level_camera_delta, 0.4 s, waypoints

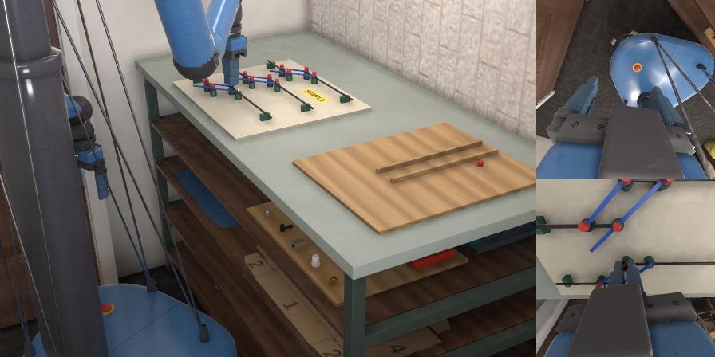R -123 679 1880, 0 100 0, 59 0 -81, 10. L -504 912 1722, 0 100 0, 79 0 -62, 94. Base. Camera 1508, -2 46 89, 100 4 0

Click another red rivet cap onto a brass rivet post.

R500507500500500500490 L500500500 B500500500
